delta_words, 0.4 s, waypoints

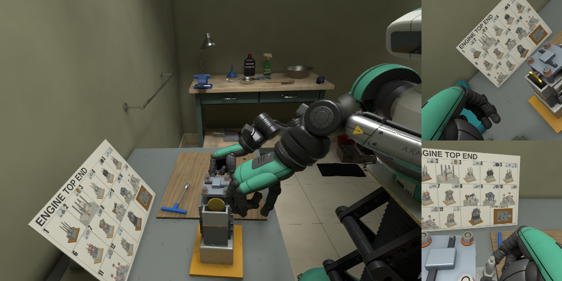R 6 445 603, -23 88 -41, -87 1 50, 2, tips 15 34 123, 16 60 125, 7 44 69, -10 40 61, -20 39 55. L 70 332 365, 2 100 0, 98 -2 -22, 24, tips 15 -28 124, 24 -66 125, 6 -67 125, -10 -40 66, -21 -39 59. Base. Camera 646, -2 44 90, 100 4 0

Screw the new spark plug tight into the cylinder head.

R right 2 cw 8 open 2t500499500i501503500m500500502r500500502l500500502 L right 0 open 1t500500500r500500500l500500500 B500500500
